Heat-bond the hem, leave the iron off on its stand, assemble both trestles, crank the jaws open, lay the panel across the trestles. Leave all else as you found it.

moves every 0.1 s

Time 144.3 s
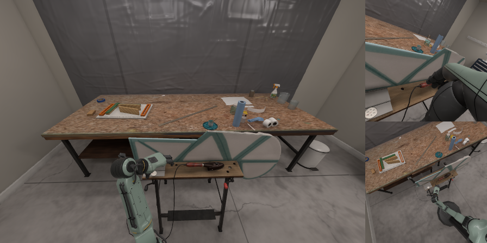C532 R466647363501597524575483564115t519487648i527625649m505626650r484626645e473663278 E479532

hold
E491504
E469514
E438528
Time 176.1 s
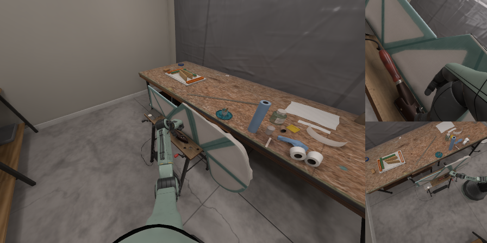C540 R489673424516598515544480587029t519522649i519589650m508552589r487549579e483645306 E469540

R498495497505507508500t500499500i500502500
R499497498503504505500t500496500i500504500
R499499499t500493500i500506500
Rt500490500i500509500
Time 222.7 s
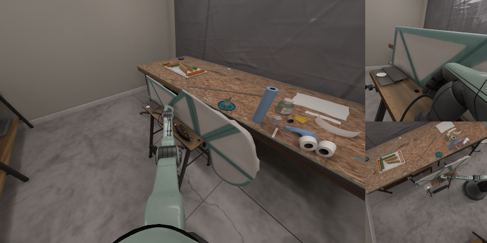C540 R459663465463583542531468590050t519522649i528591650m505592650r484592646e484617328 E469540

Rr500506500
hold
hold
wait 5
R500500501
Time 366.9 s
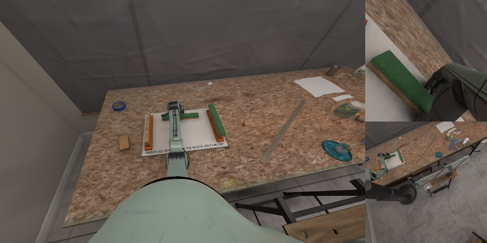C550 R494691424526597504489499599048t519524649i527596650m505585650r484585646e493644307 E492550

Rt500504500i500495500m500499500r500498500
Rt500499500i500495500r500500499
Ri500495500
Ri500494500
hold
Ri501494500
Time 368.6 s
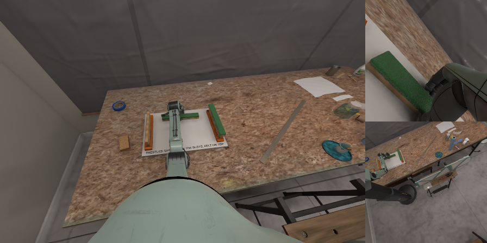C550 R494690424526597504489499599041t519522649i527581651m505584650r484584645e493644307 E492550

Rt501510499i500493498m500497499
Rt501516497i500490497m500496499r500499500
Rt501518496i500487496m500495498
Rt501516497
Rt501516497i500486497m500494499r500498500
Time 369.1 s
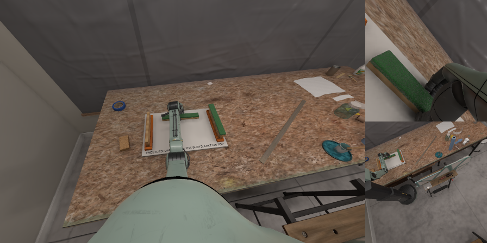C550 R494690424526597504489499599037t520526649i527581651m505583650r484583645e493644307 E492550

hold
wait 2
R500492499
R500480499
R500465500
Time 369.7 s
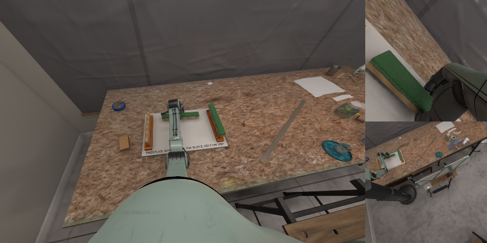C550 R494685424526597503489500599037t520525649i527581651m505582650r484583645e493644307 E492550

R498459499500499500500
R492462495500494500500
R486469490499489500500
R481481487499485500500
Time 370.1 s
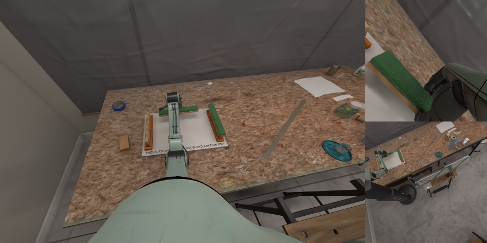C550 R489670421525597507478499597037t520525649i527581651m505582650r484583645e493643308 E492550

R478492486499483500500m500495498r500498499
R478497485500482500500
R478497485500482500500
R478498484499483500500
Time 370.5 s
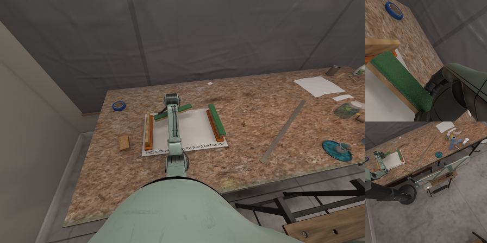C550 R479669415523596513452500588037t520525649i527580651m505582650r484582645e492646305 E492550

R479498485499483500500
R479497485500482501500
R478497485500482501500
R478498485499482500500
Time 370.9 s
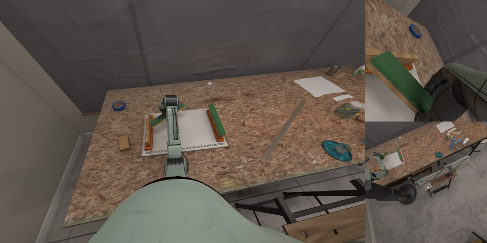C550 R470667408519596519431500572037t520525649i527580651m505582650r484582645e492648302 E492550

R478497485499482500500
R478498485499482500500
R478498486500483501500
R479497486500483501500
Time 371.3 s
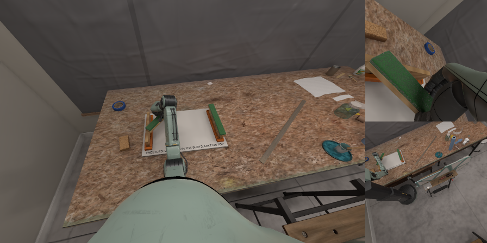C550 R460667402513596523414500551037t520525649i527580651m505582650r484582645e491648301 E492550

R479497485499482500500
R479497485499482500500
R478497486500482500500t500517497
R478497486500483500500
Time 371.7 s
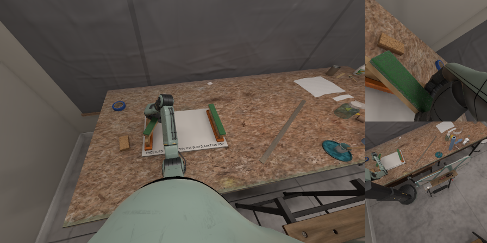C550 R450665395507596526403500525037t520525649i527580651m505582650r484582645e489648302 E492550

R479497486499483500500
R479498485499482501500
R479498485499482501500
R480498487499484500500
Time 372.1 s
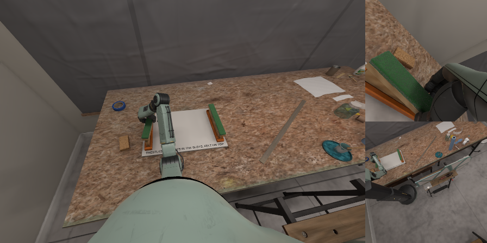C550 R440665389500596526400500499037t520525649i527580651m505582650r484582645e487646303 E492550

R482499489500486500500
R488505492500491500500
R496509496499496500500
R500506499
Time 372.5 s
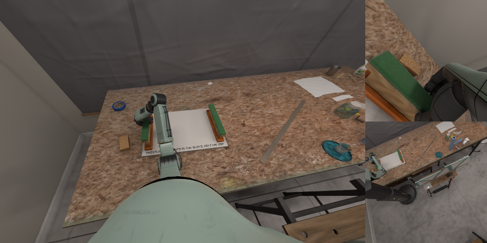C550 R436667386497597525401500487037t520525649i527580651m505582650r484582645e485645304 E492550

hold
hold
hold
R499504499501500501500
R498509498
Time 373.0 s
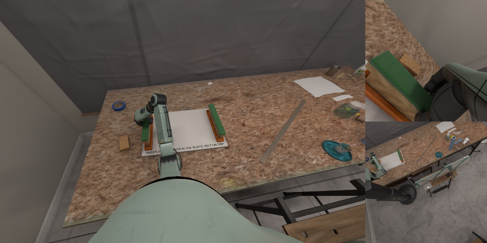C550 R436668386496597526401500487037t520525649i527580651m505582650r484582645e485646304 E492550

R498511499
R499510500
R500511500
R500514499500499500500
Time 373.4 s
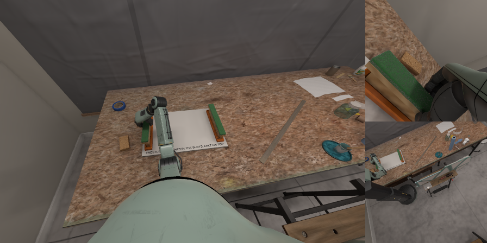C550 R435671387496596527401499487037t519525649i527580651m505582650r484583645e485647303 E492550

R500516500
R500518500
R500518500
hold
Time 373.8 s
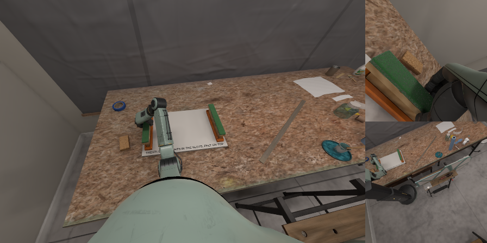C550 R435675386496596527401500486037t518524649i527579651m505582650r483583645e485648302 E492550

Rm500496499r500499500
R501501500
Rt501514498i500491498m500498500
R500502501t500505499i500497499m500499499
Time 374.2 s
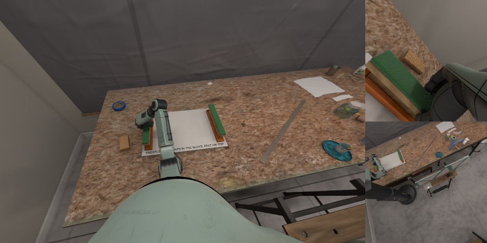C550 R435675386496596526401499486038t519524649i527579651m505582650r483583645e485648301 E492550

Rt500499500i500501500m500500499r500500499
Rm500501500r500501500
Ri500501500r500502500
Rt500499500i500501500m500502500
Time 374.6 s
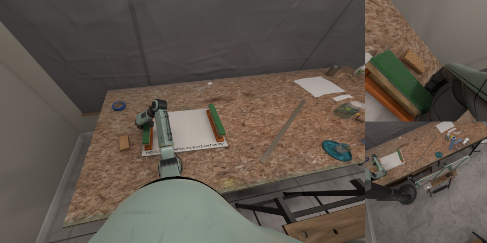C550 R435676386496596526401499486041t519522649i527581651m505583649r483584645e485648301 E492550

Rt500497500i500503500m500503500r500503500
Rt500494499i500508499m500507500r500507500
Rt501493499i500513499m500510500r500510501
Rt501492500i500513500m500511501r500511501
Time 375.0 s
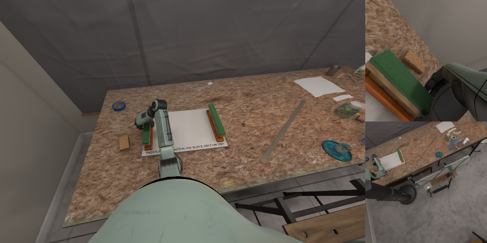C550 R435676386496596526401499486057t519515648i527592650m505592649r483593645e485648301 E492550

Ri500510500m500509500r500509500
Rt500498500r500505500
Rt500501500i500502500
Rt500502500
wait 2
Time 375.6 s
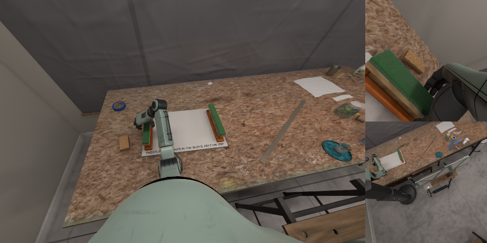C550 R435676386496596526401499486067t519513649i527599650m505599649r483600645e485648301 E492550

R500489500
R501477500
R503468498501502500500
R507466494502504500500
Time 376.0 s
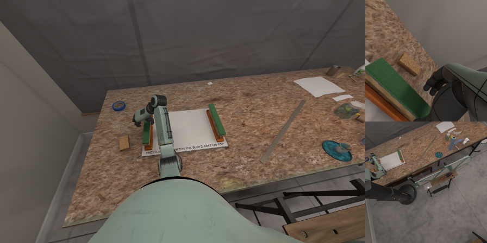C550 R436665385496596528401499488066t519513649i527599650m505599649r483600646e485647302 E492550

R515469486503508500500
R522475479505511500500
R526477475506514499500
R528476474507515499500
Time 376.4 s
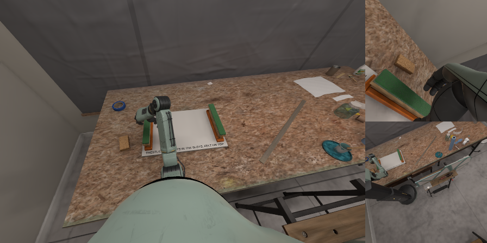C550 R446653377502593536400500506066t519513649i527599650m505599649r483600646e488652295 E492550

R530476474507515500500
R530477473507516500500
R525480478506514499500
R517486485503509499500
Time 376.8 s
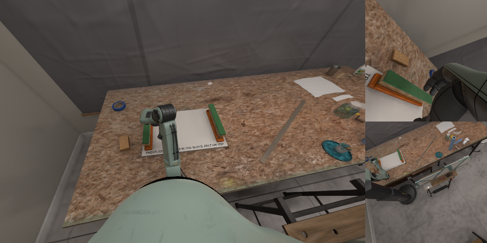C550 R458643367510589545404497527066t519513649i527599650m505599649r483600646e491658285 E492550

R509493492501505499500
hold
hold
R500500500
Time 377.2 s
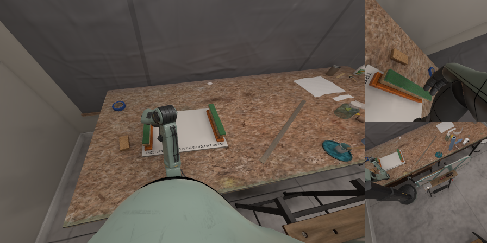C550 R460642365512589544404498529066t519513649i527599650m505599649r483600646e492658284 E492550

hold
B498500502
B493500505
B484500510
B476500515
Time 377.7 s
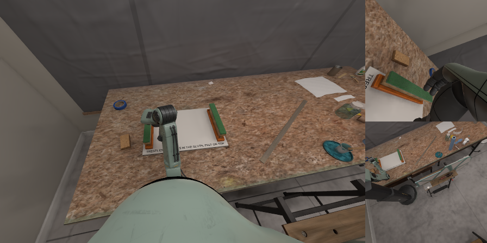C550 R460643365512589544404498529066t519513649i527599650m505599649r483600646e492658283 E492550

B468499520
B461499524
B455499526
B450499529
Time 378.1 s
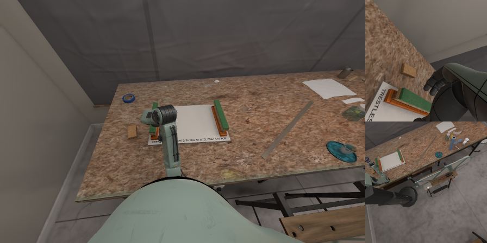C550 R460642365512589544404498529066t519513649i527599650m505599649r483600646e492658283 E492550

B445498533
B441498535
R499499498 B439498535
B438498535
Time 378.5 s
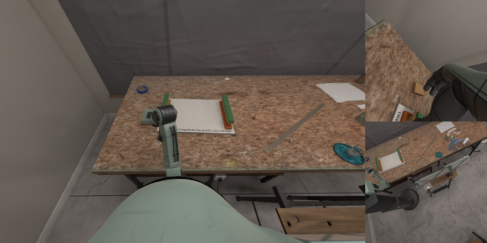C550 R460642365512589544404498529066t519513649i527599650m505599649r483600646e492658284 E492550

B439498535
B440498534
B442498534
B445498532
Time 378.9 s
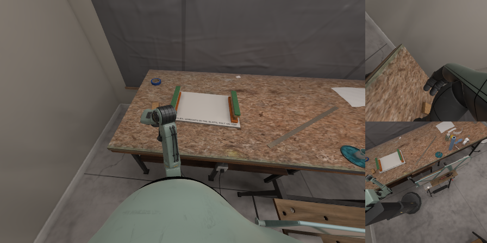C550 R460642365512589544404498529066t519513649i527599650m505599649r483600646e492658284 E492550

B450498528
B456499524
R501501502 B462499521
B469499518
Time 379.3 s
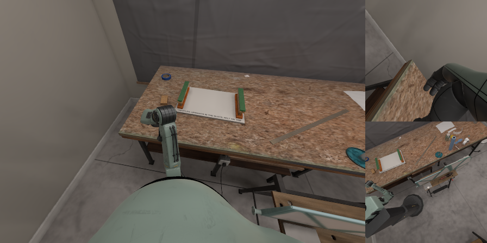C550 R460642365512589545404498529066t519513649i527599650m505599649r483600646e492658284 E492550

R501501502 B477499513
B485499507
B493500503
B496500503
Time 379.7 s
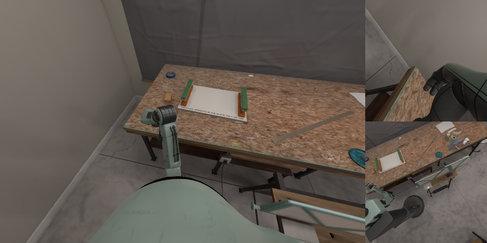C550 R460642366512589545404498529066t519513649i527599650m505599649r483600646e492658284 E492550

B494500507
B488499512
B482499517
R500498497 B477499521
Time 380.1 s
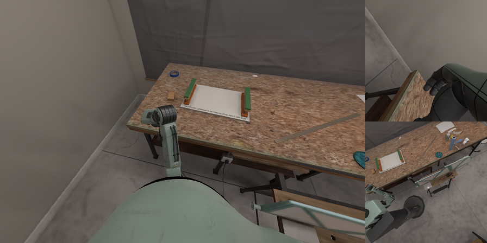C550 R460643365512589544404498529066t519513649i527599650m505599649r483600646e492658283 E492550

R500499498 B472499525
B467499530
R499500499 B462499534
B457498539
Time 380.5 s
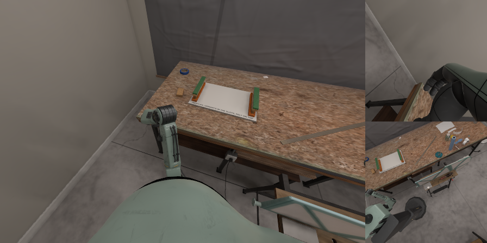C550 R460643365512589544404498529066t519513649i527599650m505599649r483600646e492658283 E492550

B453498543
R500499499 B450498546
B446497550
B443497553
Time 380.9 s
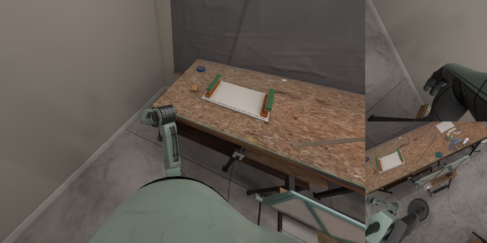C550 R460642365512589544404498529066t519513649i527599650m505599649r483600646e492658283 E492550

B441497554
B439497557
B437496559
B435496561
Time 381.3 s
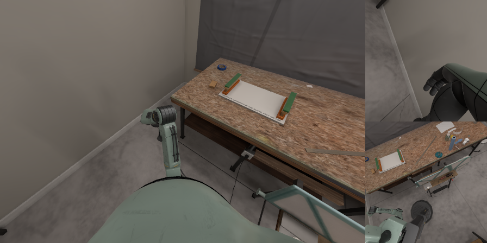C550 R460642365512589544404498530066t519513649i527599650m505599649r483600646e492658284 E492550

B435496560
B435496560
B435496560
B436496559
